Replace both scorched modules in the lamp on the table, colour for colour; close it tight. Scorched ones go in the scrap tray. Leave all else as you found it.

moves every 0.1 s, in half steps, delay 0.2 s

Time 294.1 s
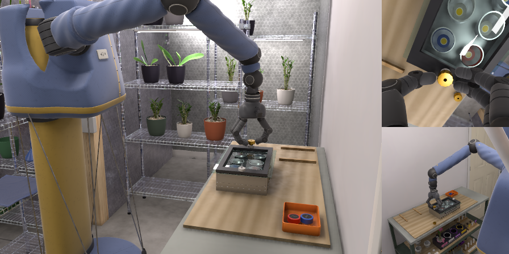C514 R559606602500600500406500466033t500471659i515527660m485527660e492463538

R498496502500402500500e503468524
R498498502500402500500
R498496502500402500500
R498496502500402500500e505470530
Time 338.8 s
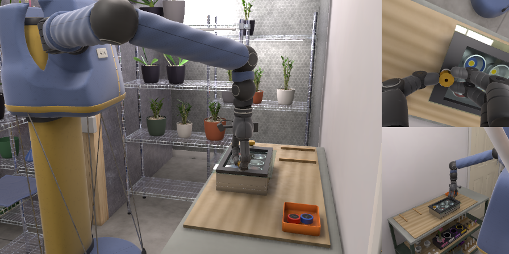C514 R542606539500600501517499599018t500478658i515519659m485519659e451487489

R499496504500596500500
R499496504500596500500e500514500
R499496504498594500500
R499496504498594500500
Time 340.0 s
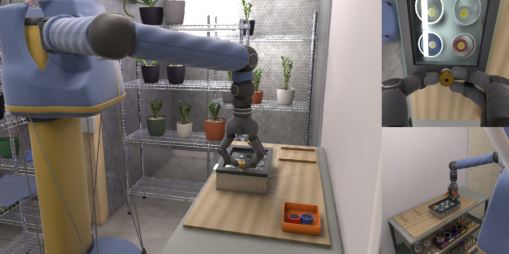C514 R541606540500600500595500469018t500478658i515519659m485519659e450495488

R500498502500494500500t500502499i500498500m500499500e505486503
R500498502500494500500t500499500i500501500m500501500e505486503
R500496502500492500500t500498500i500502500m500503500e502494502
R498496500500474500500t500497500i500504500m500504500e503500503
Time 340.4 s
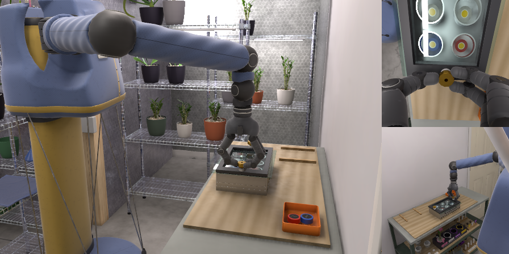C514 R542606540500600500596500471020t500477659i515519659m485519659e450493489

R498496500500454500500t500496500i500505500m500504500
R498498502500432500500t500496500i500505501m500505501
R498500502498414500500m500504501e507484505
R498496502498408500500i500502501m500503501
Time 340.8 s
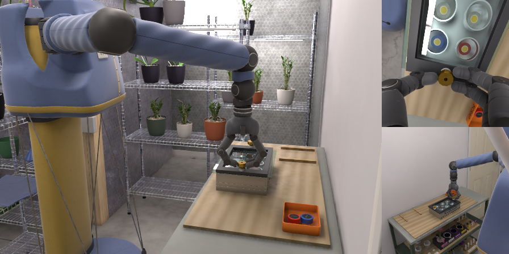C514 R542607539500600501600500505029t500473659i515524659m485524659e450492489

R498494502500406500500
R498498502500406500500i500501500e505488505
R500496502500406500500m500501500
R498496502500406502500
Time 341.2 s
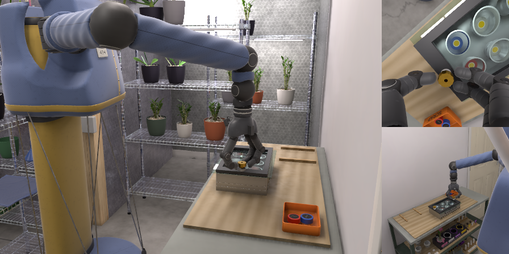C514 R542607539500600500572500569032t500471659i515526660m485526660e451487489

R498496500500404500500e505486505
R498496502500406500500
R498496502500406500500
R498496502500406500500e508480508
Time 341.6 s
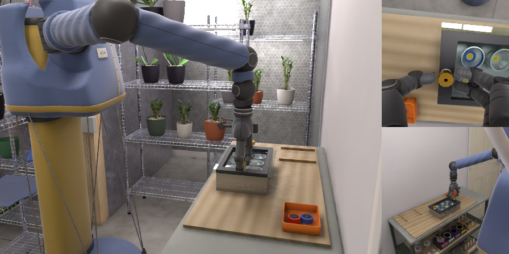C514 R542607539500600500508500600033t500471659i515527660m485527660e452484490

R498498502500404500500
R499496504500404500500
R499496504500406500500
R498496502500406500500e508478508
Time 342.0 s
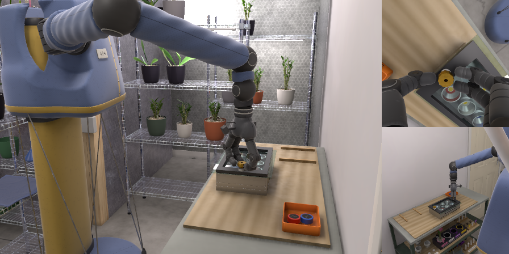C514 R542607539500600501440499580033t500471659i515527660m485527660e453479492

R498496502498408500500
R498496502498406500500
R498496502500406500500e506484507
R498496502500406500500
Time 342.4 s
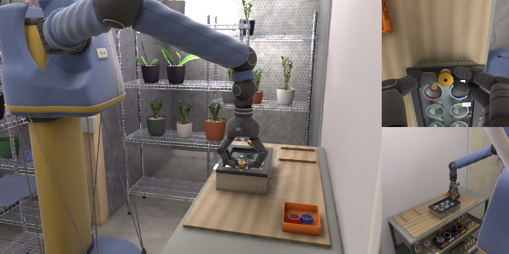C514 R542607539499600500402499520033t500471659i515527660m485527660e455474494

R497498505500406500500e508480510
R498496502500404500500
R498494502500402500500
R498496502500402500500e509478512
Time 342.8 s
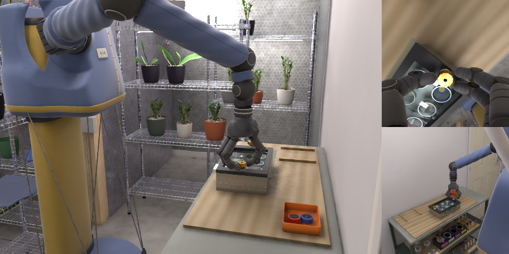C514 R542607540500600500414500449033t500471659i515527660m485527660e456469496

R498498502500402500500
R498496502500402500500
R498496502500402500500e509476514
R498496502500404500500
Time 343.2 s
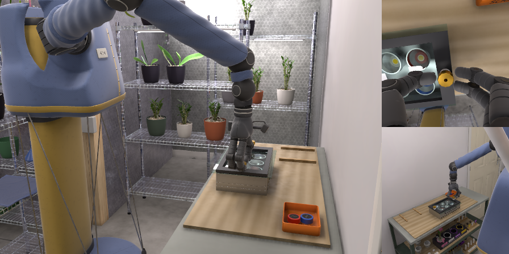C514 R542606540500600500472500404033t500471659i515527660m485527660e457463498

R498496502500432500500
R497498503500470500500
hold
hold
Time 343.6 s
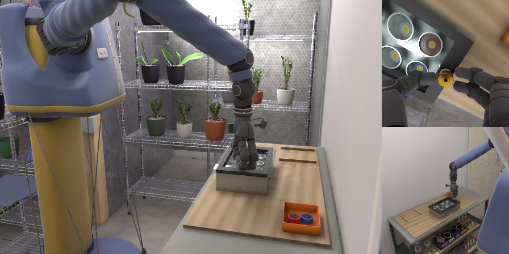C514 R542607540500600500522500402033t500471659i515527660m485527660e458459500

Rt500502500i500498500m500498500
R498496502t500511500i500490500m500490500
Rt500512500i500488500m500488500
Rt500500499i500500499m500500499
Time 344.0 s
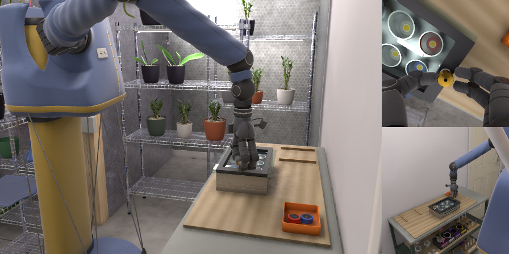C514 R542607540500600500522500402027t500475659i515524660m485524660e458459500

Rt500500497i500502498m500502498
Rt500504496i500498497m500498497
R498496502500502500500t500507496i500496498m500496498
R498496502500530500500t500509496i500494498m500494498e495534485
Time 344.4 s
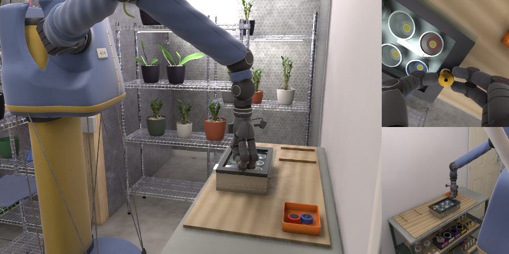C514 R542607540500600500521500402021t500476658i515520659m485521658e458459500

R498496500500568500500t500509497m500494499
R498496500500590500500i500495498
R500496500500594500500t500508497i500495499
R498496500500596500500t500509496i500494498m500494498
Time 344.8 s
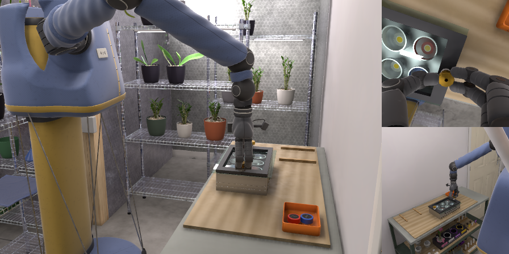C514 R542607540500600500479500402018t500478658i515518658m485519659e457466497

R498496500500598500500i500494498
R498496500500598500500
R498496500500596500500e496524493
R496496501500596500500
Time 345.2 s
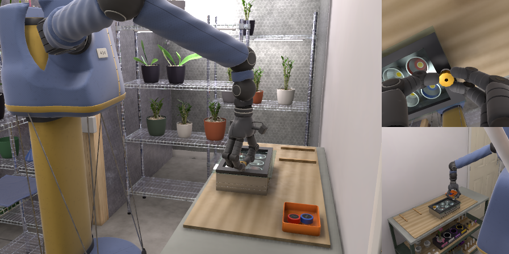C514 R542606540500600500419500441017t500478658i515518659m485518659e455472494

R496496501498596500500
R496498501498596500500
R496496501500592498500e500510498
R496496501500588498500
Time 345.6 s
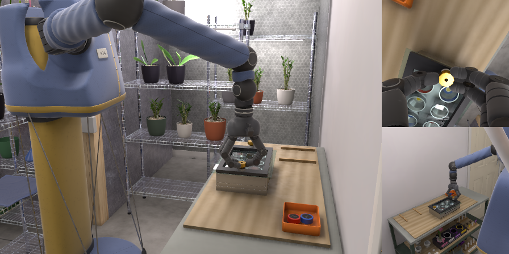C514 R542607540499600500401499510017t500478658i515518659m485518659e454477493

R497496503500586500500
R495496503500590500500e497522495
R497496503500596500500
R497496503500596500500
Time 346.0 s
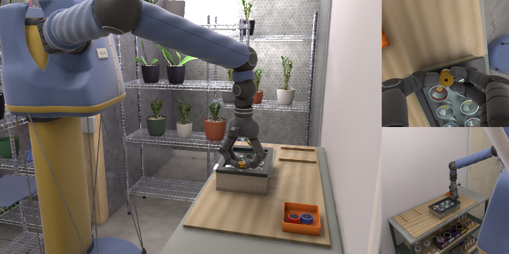C514 R542606539500600500429500570017t500478658i515518659m485518659e453480492

R497496503500594498500e494522493
R497496505500596498500
R497496505500596500500
R497496505500594500500e500522498
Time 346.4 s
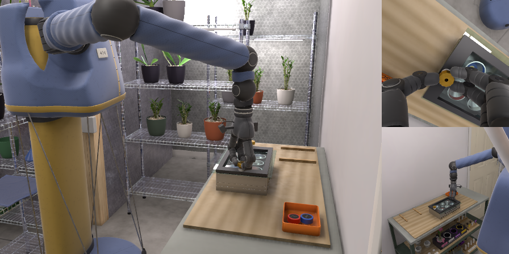C514 R542607539500600500495500600017t500479658i515518659m485518659e452484490

R497496505500596500500
R499496504500596500500e497518497
R499496504500594500500
R499496504498594498500
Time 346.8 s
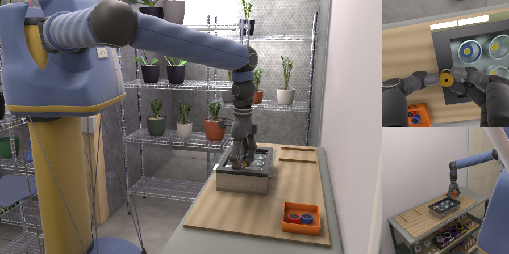C514 R542607539500600501563500578017t500479658i515518659m485518659e451488489

R499496504498596498500e500516498
R499496504500596500500
R501496504500596500500
R500496502500594500500e500520498
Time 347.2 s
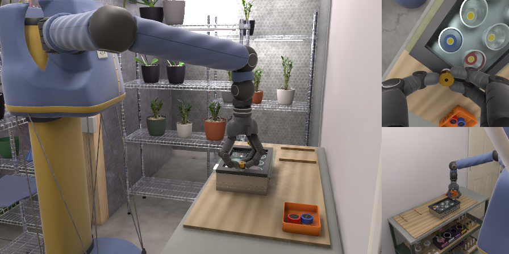C514 R541607540500600500600500506017t500479658i515518659m485518659e450492489

R500496502500562500500
R500496502500524500500
hold
hold
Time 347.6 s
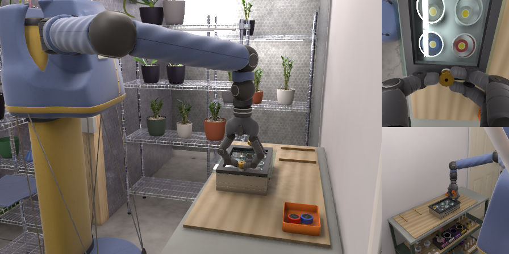C514 R542607540500600500595500469017t500479658i515518659m485518659e450494489

R500496502500496500500t500505498i500497499m500496499e502492500
R500498502500494500500t500501500i500499500m500499500e505486503
R500498502500494500500t500499500i500501500m500501500e505490503
R498498502500490500500t500498500i500503500m500503500
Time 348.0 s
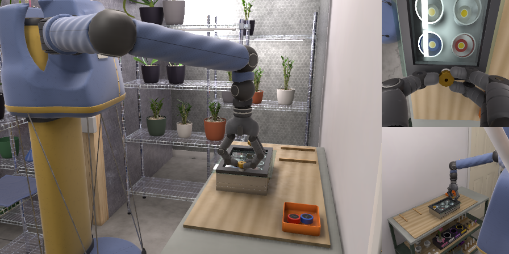C514 R542607540500600500596500471018t500478658i515518659m485518659e450492489

R498498502500476500500t500497500i500504500m500504500
R498498502500456500500t500494500i500507500m500507500
R498496502500432500500t500494500i500506500m500507500
R498496502500412500500t500497500m500504500e502486502
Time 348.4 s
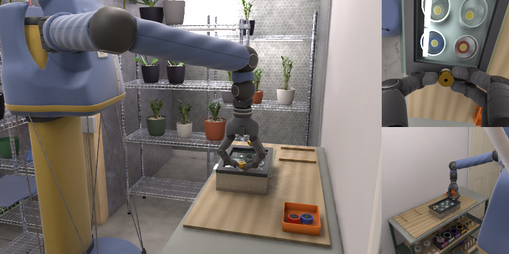C514 R542607540500600500600500496029t500472659i515524659m485524660e451491489

R498496502500406500500
R498496500498404500500t500501500
R498496500500406500500e505482505
R498496502500406500500
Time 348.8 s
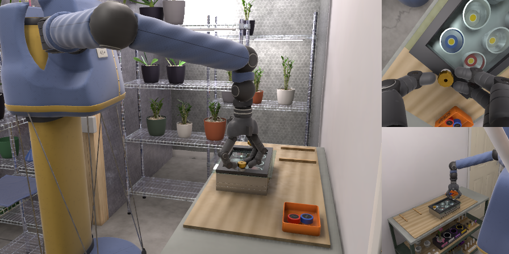C514 R542607539500600500583500555033t500471659i515526660m485527660e451488489

R498494502500406500500
R498496502500404500500e505486505
R498498502500406500500
R500496502498406500500e508482506
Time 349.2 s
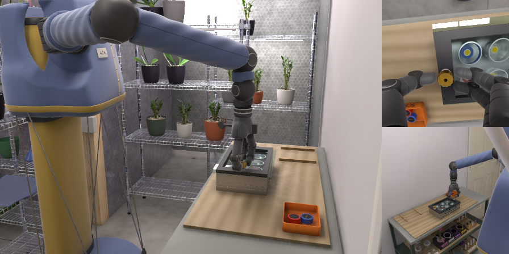C514 R542607539500600501517499599033t500471659i515527660m485527660e452484490

R498498502498404500500
R498496502500406500500e508482508
R498496502500406500500
R498496502500404500500
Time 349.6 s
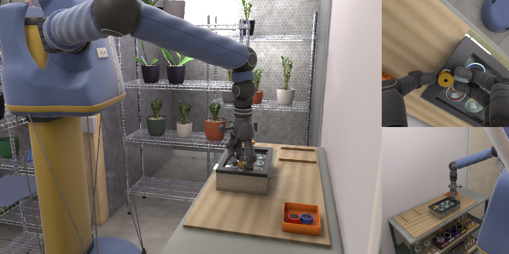C514 R542607539500600500455500590033t500471658i515527660m485527660e453479492

R498496502500406500500e508482508
R499496504500406500500
R499496504498406500500
R499498504500406500500e511480512
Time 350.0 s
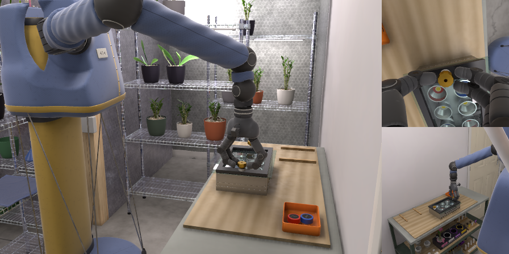C514 R542607539500600500407500537033t500471659i515527660m485527660e454474493

R498496502500404500500
R498494500500402500500
R497498503500402500500e509478512
R498496502500402500500
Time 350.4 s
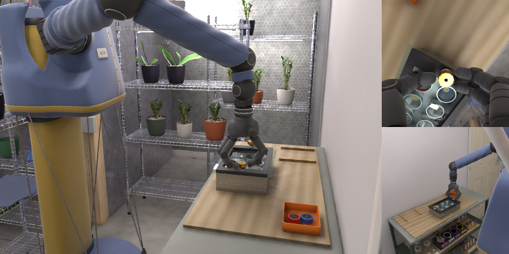C514 R542607540500600500406500465033t500471659i515527660m485527660e456469495

R498496502500402500500
R498496502500402500500
R497496503498402500500e512472518
R498496502500402500500
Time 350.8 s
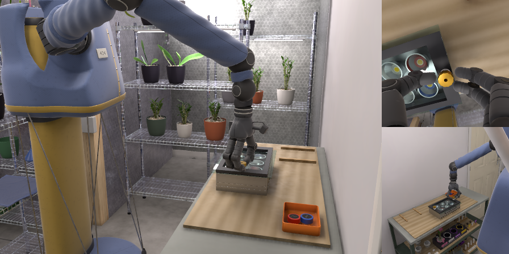C514 R542607540500600500456500410033t500471658i515527660m485527660e457463498

R499496504500402500500
R497498503500436500500
R498496502500474500500
hold
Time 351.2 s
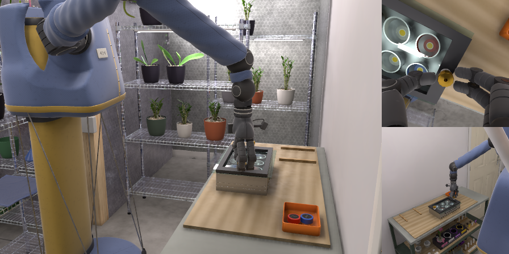C514 R542607540500600500520500402033t500471659i515527660m485527660e459458501

hold
Rt500503500i500498500m500498500
Rt500511500i500490500m500490500
Rt500512500i500489500m500489500
Rt500499499i500501500m500501500
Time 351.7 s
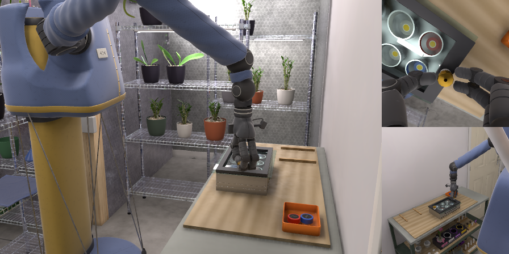C514 R542607540500600500522500402030t500473658i515525660m485526660e459457502

Rt500499498i500503499m500503499
Rt500503496i500499498m500500498
R498496502500504500500t500507496i500496497m500496497
R498496502500534500500t500506497i500496498m500496498e498522490
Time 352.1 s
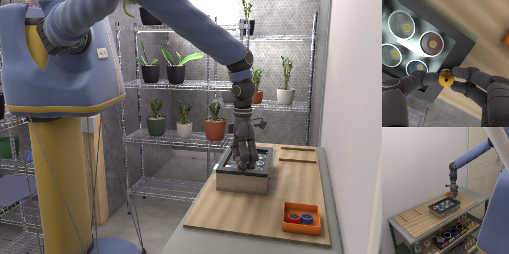C514 R542607540500600500522500402023t500476658i515522659m485522659e459457502

R500496500500574500500t500508497i500494499m500494499
R500494500500594498500
R498494500500598498500t500508497
R498496500500598500500t500509496i500494498m500496499
